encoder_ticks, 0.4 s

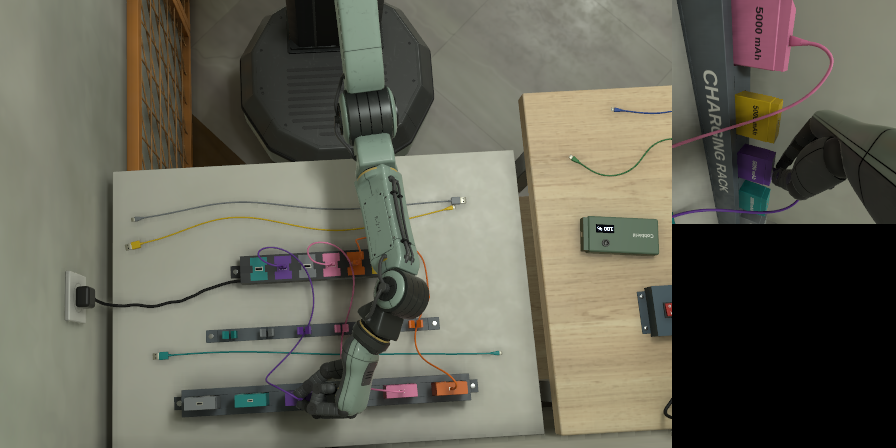R joints -5 50 60 -49 -60 -21, 904 -108 964, 16 -86 -48, 99 16 3, 0, tips 21 48 148, 22 66 149, 8 54 76, -14 52 68. Torso joints 522. Base. Camera 865 -55 2269, -20 1 -98, 5 100 0
1989,2618,2729,1492,1366,1812,0,21,48,148,22,66,149,8,54,76,-14,52,68,522,0,0,2048

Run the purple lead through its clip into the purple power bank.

1997,2622,2738,1538,1356,1759,0,25,75,136,27,37,136,8,54,76,-14,52,68,522,0,0,2048
